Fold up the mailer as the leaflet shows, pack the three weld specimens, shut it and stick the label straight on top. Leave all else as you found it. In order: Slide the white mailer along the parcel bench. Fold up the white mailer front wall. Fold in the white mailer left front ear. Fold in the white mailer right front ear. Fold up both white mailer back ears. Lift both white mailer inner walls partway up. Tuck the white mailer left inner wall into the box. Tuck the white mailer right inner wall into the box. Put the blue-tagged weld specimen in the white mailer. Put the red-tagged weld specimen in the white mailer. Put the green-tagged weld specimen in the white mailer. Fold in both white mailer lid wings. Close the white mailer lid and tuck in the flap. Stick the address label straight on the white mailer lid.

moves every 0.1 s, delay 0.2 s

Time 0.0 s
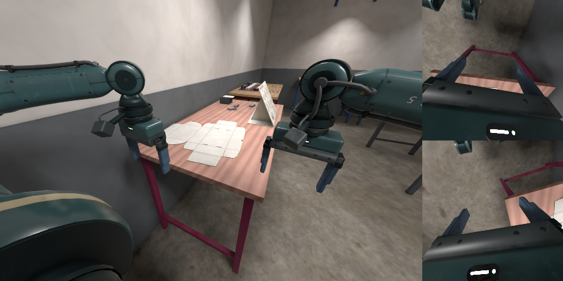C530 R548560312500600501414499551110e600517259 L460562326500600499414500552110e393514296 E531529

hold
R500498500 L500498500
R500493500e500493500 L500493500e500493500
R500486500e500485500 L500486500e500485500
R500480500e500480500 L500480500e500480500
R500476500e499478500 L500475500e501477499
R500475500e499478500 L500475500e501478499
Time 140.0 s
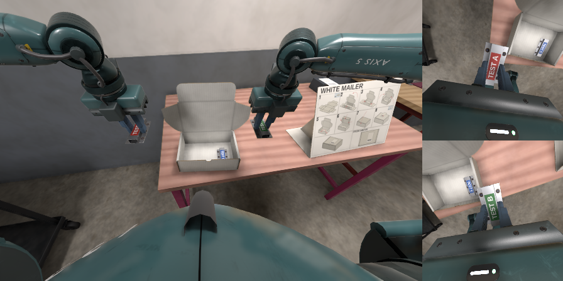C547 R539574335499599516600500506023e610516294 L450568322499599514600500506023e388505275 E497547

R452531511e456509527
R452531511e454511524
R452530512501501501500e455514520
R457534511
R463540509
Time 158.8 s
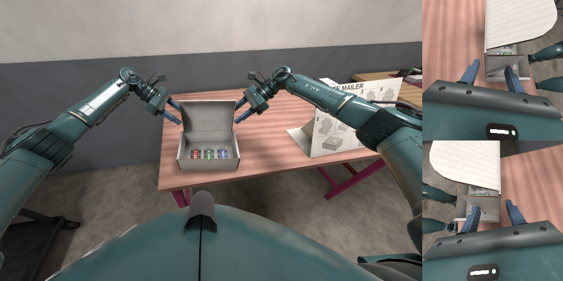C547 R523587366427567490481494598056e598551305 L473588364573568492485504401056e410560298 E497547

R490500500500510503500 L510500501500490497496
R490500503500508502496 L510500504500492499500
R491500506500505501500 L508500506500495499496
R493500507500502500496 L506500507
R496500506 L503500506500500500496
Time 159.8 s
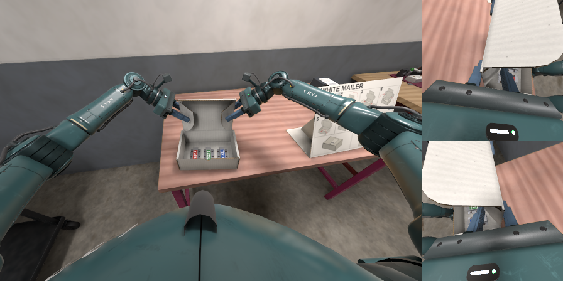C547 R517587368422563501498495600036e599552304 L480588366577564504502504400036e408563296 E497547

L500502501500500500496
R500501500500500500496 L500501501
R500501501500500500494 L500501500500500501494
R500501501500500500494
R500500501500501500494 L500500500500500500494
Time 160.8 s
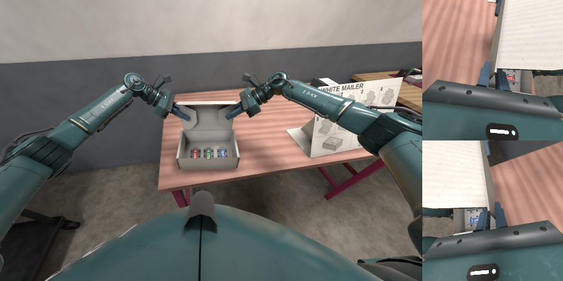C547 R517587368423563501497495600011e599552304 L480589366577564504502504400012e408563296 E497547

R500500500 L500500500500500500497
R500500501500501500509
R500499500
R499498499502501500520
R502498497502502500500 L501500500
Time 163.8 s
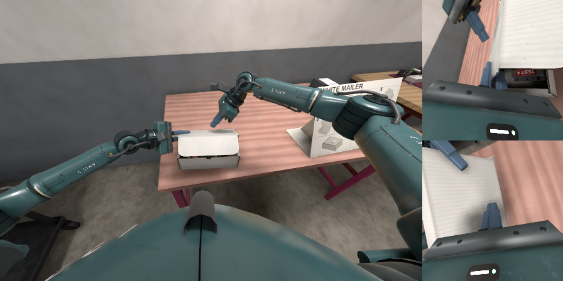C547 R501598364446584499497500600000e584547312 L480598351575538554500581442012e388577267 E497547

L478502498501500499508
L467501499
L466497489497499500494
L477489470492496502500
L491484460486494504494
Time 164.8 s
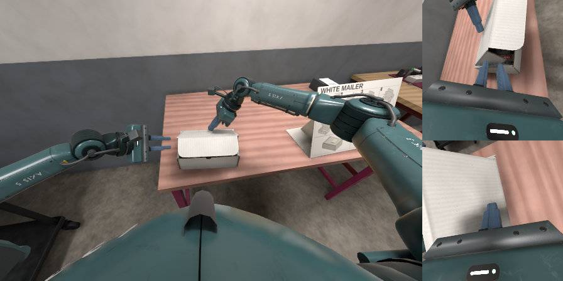C547 R500600363446584500498499600000e585548311 L465593334567554550503566425019e375563255 E497547

L531487479477489507495
L544494489485493504497
L553502498494497501497
L554505503
L549505503
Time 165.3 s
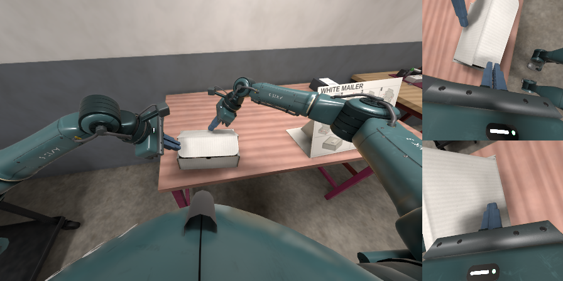C547 R500600363446584500498499600000e585548311 L479585322547582532517527405004e388566278 E497547

L531503502
L511501501
hold
L499500500500501500500
hold
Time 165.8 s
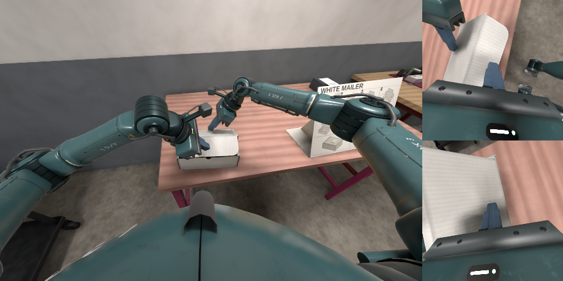C547 R500600363446584500498499600000e584548311 L499587323546583531518526405000e405570291 E497547

L500500500
L500501500
L501511503500498500500
L502523507500497500500
L502524508502497500500
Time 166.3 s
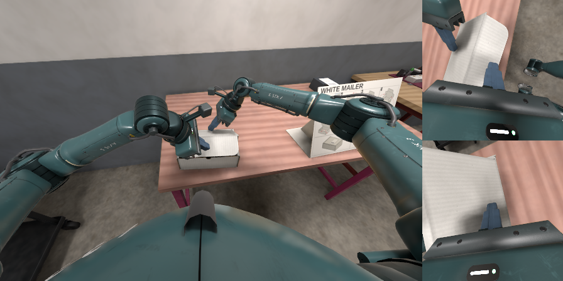C547 R500600363446584500498499600000e585548311 L499588324547583531517526405000e405570291 E497547

R501503498 L500518509504497500500
L499515512505497500500
L499514515505497501500
R501503498 L499511514504498501500
R501503498 L499507512
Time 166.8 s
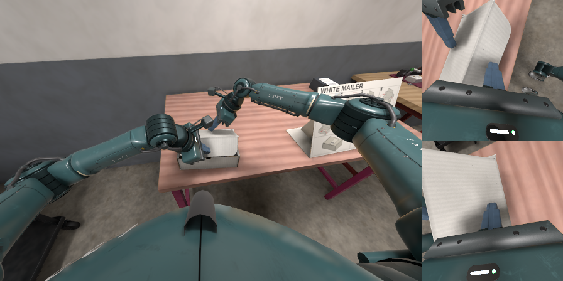C547 R500600362446584500498499600000e585549311 L499599329545581538523531408000e406575288 E497547

R501504497 L499507508501499500500
R501504496 L499508503
R501505495 L499509501501499500500
R501506495 L500510499
R501507495 L500509498
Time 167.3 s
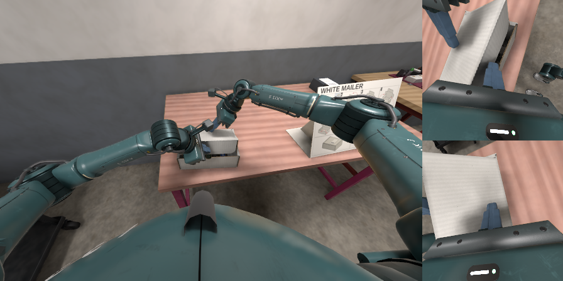C547 R500601362446584500498498600000e585549311 L499603332544580541524534409000e406577287 E497547

R501506495 L500507497
R500506495 L500504496
R500507495 L500502497
L500501498
hold
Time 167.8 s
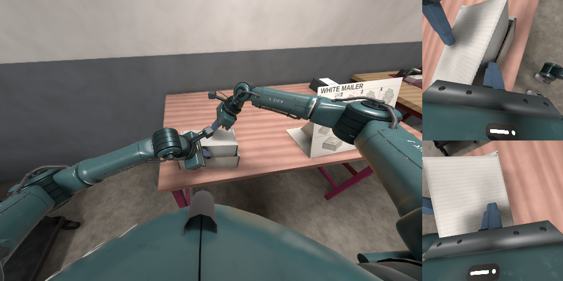C547 R500603361445584501498498600000e586550311 L499607330544580542524534409000e406579285 E497547

hold
hold
R500507496 L500492493
R500508495 L499485488498501500500
R500507495 L494482493488507499500e498495503
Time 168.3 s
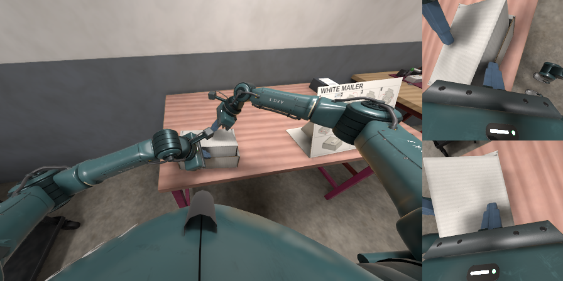C547 R500603361445584501498498600000e586550311 L499607329543580542524534409000e406580285 E497547

R500504496 L489480502477513497500e504498504
R500505497 L487478506472516495500e513501508
R500506497 L491490511480512496500
R500507497 L496510518492505498500
R500507497 L498521518
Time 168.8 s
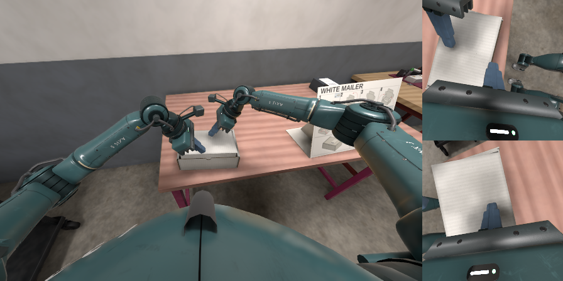C547 R500605360446584500498499600000e586551310 L495596329552585506507503400000e408578287 E497547

R500506497 L499524512
R500505497 L500523505
R500505497 L500520501
L500513500
L500507500
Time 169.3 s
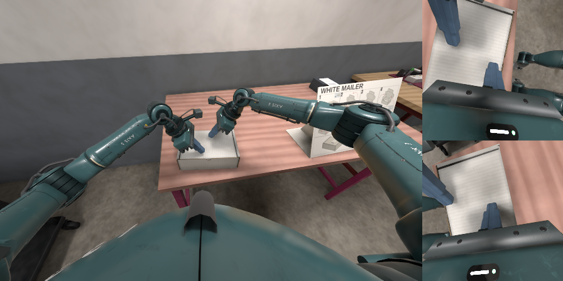C547 R500607359446584500498499600000e586552310 L494607335553585502505499400000e410581287 E497547

hold
L499504500
R507491498498500500500 L492492500
R516474499498502502530e517484496 L481474500499501502500
R526458507496509508500e528484490 L466463502500502504500
R534455511492517514500 L452466505500503507500
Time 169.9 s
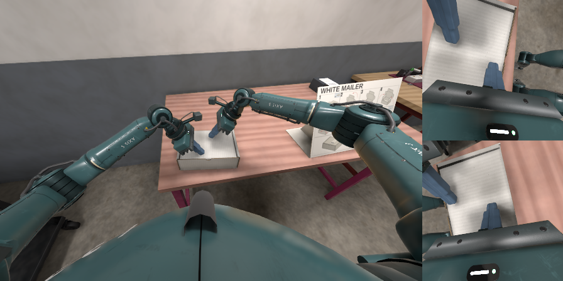C547 R501606358446584499498500600000e587551310 L492608335553585502505499400000e409581286 E497547

R538457515489522518500 L444471508500504508500
R539459517488524521500 L441474508500505509500
R539459517488525521500 L444477507500504509500
R540458518488526521500 L451479507500503509500
R541459518488525521500 L468486505500502506500
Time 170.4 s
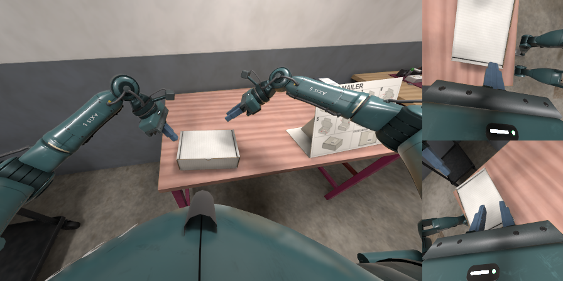C547 R517585364429570507524515596030e606547300 L470592338544590500500500400000e397568286 E497547

R542460518489525521500 L487495502
R542460519489525521500
R542459519489525521500
R543460519488525521500
R544461519488525521500
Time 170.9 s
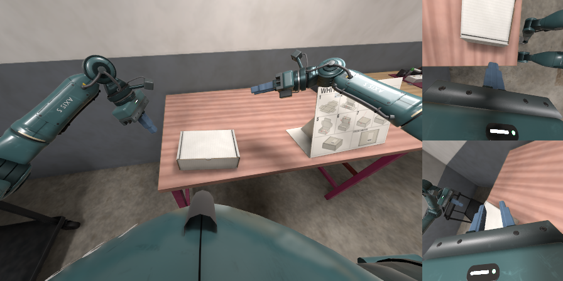C547 R543560375415539536552554566030e620546287 L452585340534594498496499400000e393562285 E497547

R545460519489525521500
R545460519489525521500
R543464518489524520500e509482487
R540468516490522518500
R527478510493515512500
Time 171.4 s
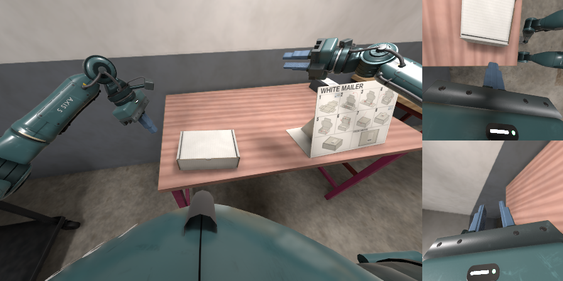C547 R565540384426519565547583529030e627541277 L452585340534594498496499400000e393562285 E497547

R511492504497506505500
hold
hold
hold
hold
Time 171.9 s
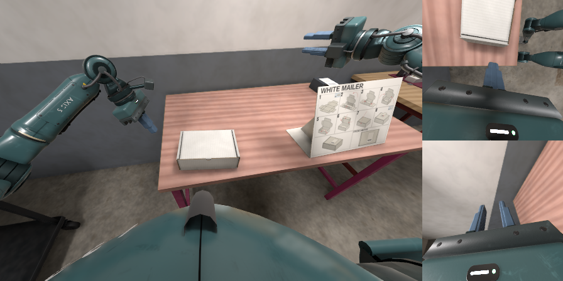C547 R579528390442514580532595507030e628536274 L452585340534594498496499400000e393562285 E497547

R499500500
R498500500
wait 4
B500499500
B500497501
B500495502
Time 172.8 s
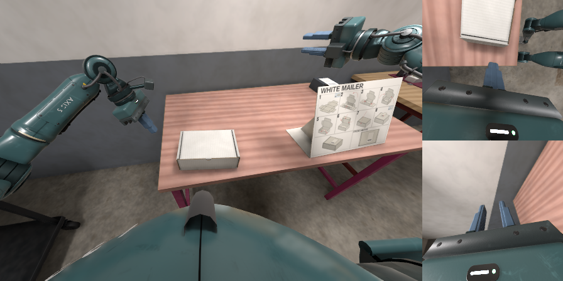C547 R579528390442514580532594507030e628536274 L452585340534594498496499400000e393562285 E497547

B500494503
B499492503
B499490504
B499489505
B500487506
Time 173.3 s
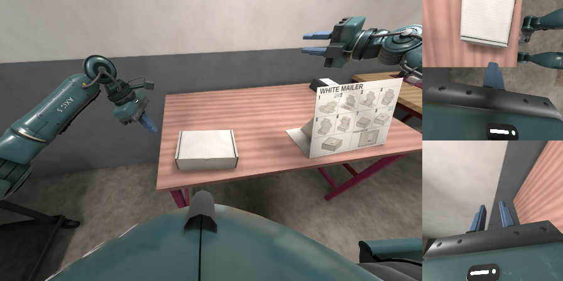C547 R579528390442514580532594507030e629536274 L452585340534594498496499400000e393562285 E497547

L500500500 B500486506
B499484507
B499482507
B499481508
B499479509
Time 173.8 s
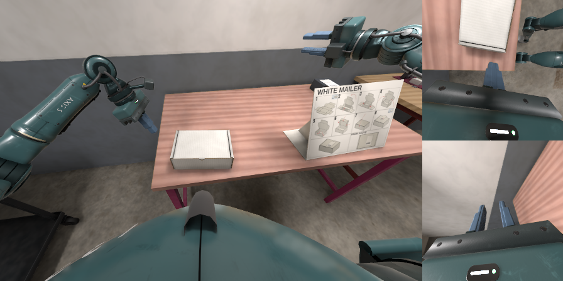C547 R579528390442514580532594507030e628536274 L452585340534594498496499400000e393562285 E497547

B499478510
B499476510
B499475510
B499474511
B499473512
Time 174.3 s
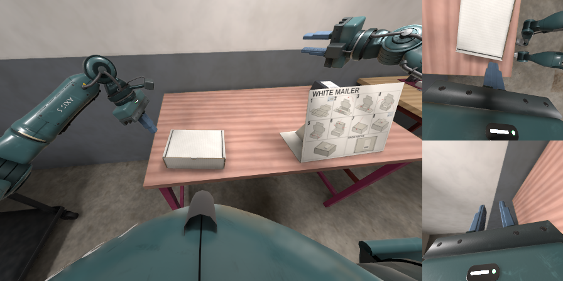C547 R579528390442514580532594507030e628536274 L452584340534594498496500400000e393562285 E497547

B498471512
B498470513
B499469513
B499468514
B499467514
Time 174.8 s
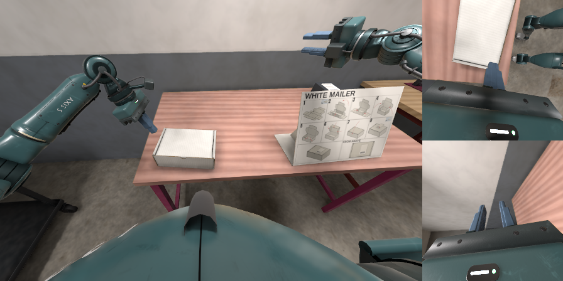C547 R579528390442514580532594507030e628536274 L452584340534594498496500400000e393562285 E497547

B498466514
B498465514
B499464515
B499463516
B499463516
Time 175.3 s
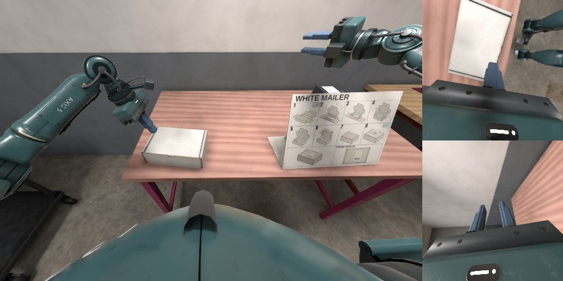C547 R579528390442514580532594507030e628536274 L452584340534594498496500400000e393562285 E497547

B498462516
B498462516
B498461517
B499461517
B499460517
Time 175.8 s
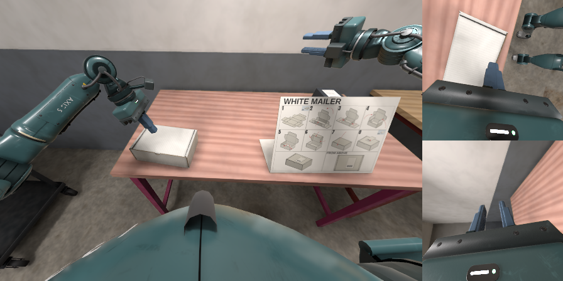C547 R579528390442514580532594507030e628536274 L452584340534594498496500400000e393562285 E497547

B498460517
B498460517
B498460517
B499459517
B499460517
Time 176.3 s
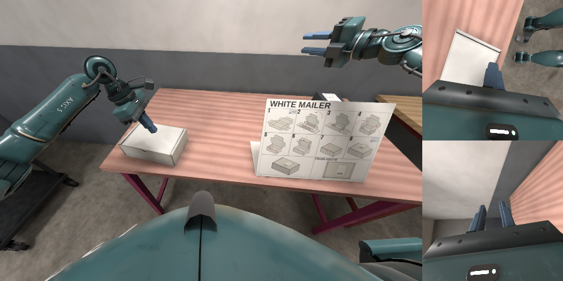C547 R579528390442514580532594507030e628536274 L452584340534594498496500400000e393562285 E497547

B498460517
B498460517
B498460517
B499461516
B499461516
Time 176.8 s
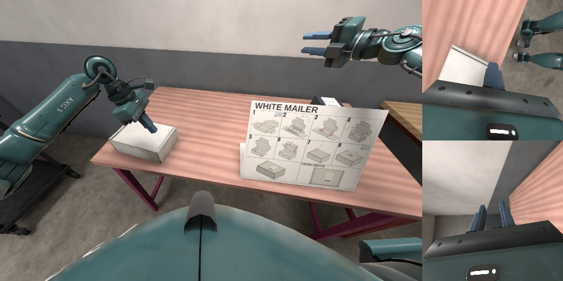C547 R579528390442514580532594507030e630536275 L452585340534594498496499400000e395562285 E497547

B499461517
B498462517
B498463516
B498463515
B499464515
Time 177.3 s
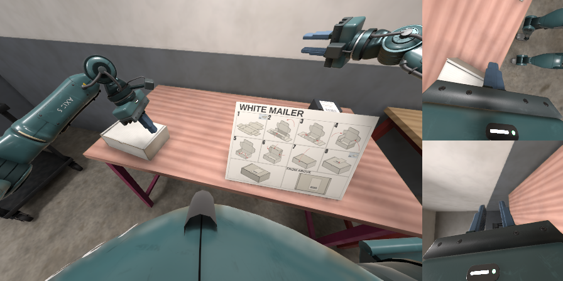C547 R579528390442514580532594507030e628536274 L452584340534594498496499400000e393562285 E497547

B499465515
B499465515
B498466514
B498467514
B499469513
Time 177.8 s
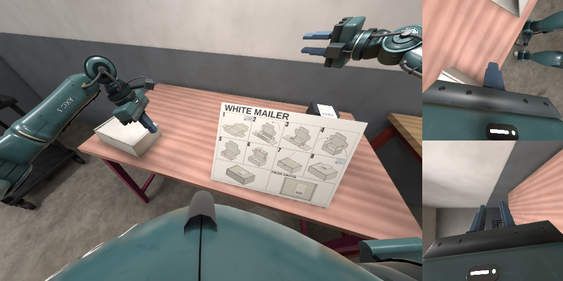C547 R579528390442514580532594507030e628536274 L452585340534594498496499400000e393562285 E497547

B499470513
B499471512
B499472512
B499473511
B498475511
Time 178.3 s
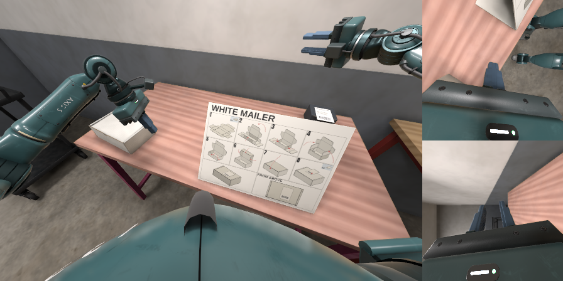C547 R579528390442514580532594507030e628536274 L452585340534594498496499400000e393562285 E497547

B498476510
B499477510
B500479509
B499481508
B499482508
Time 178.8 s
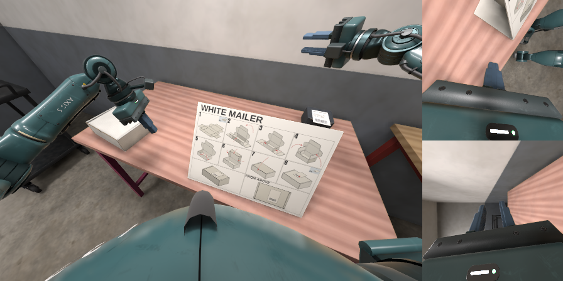C547 R579528390442514580532594507030e629536275 L452584340534594498496500400000e394562285 E497547

B499483507
B499485506
B499487506
B500488505
B500489504
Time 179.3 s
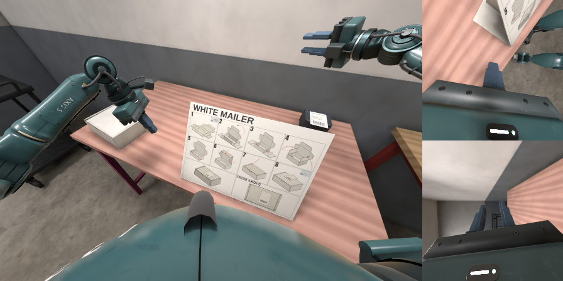C547 R579528390442514580532594507030e629536274 L452584340534594498496499400000e394562285 E497547

B500491504
B499493503
B499495502
hold
B500499501
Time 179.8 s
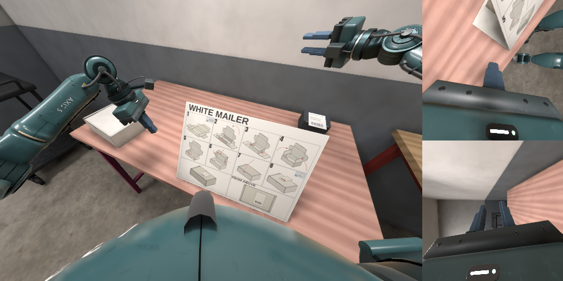C547 R579528390442514580532594507030e628536274 L452585340534594498496499400000e393562285 E497547

hold
hold
hold
R501502500
R503508502499502502500
R508518503498505505500
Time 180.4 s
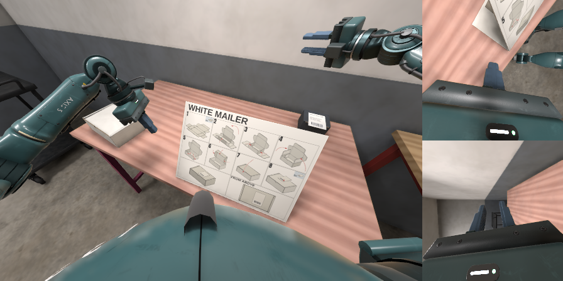C547 R579528390442514580532594507030e628536274 L452584340534594498496499400000e393562285 E497547

R514530504497509507500
R520542504496512509500
R527552501495516511500
R533560496494519511500
R538564490494521511500
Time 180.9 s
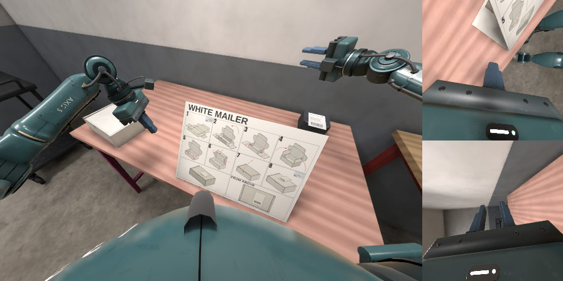C547 R585541391451512586522597499030e630539271 L452584340534594498496499400000e393562285 E497547

R542567482494522510500
R544566475494522508500
R544560470494522506500
R541553467495521504500
R536544466496519502500
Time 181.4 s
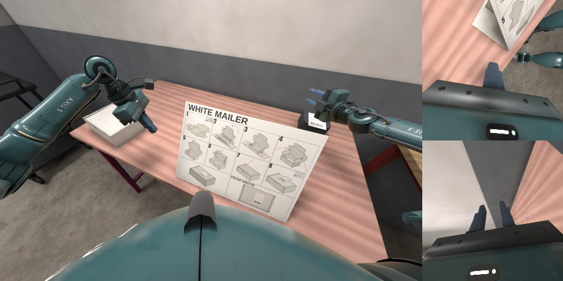C547 R606576384485516598499599484030e633545261 L452584340534594498496499400000e393562285 E497547

R529533470496515501500
R520522478497511500500
R511513487498506500500
R504505495499502500500
hold
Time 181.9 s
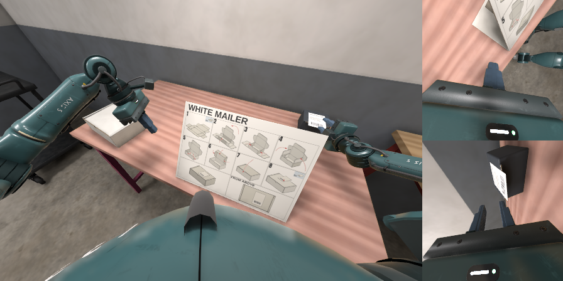C547 R623597369514523596489597478030e635545254 L452584340534594498496499400000e393562285 E497547

hold
hold
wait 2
R501499501
hold
R500500500
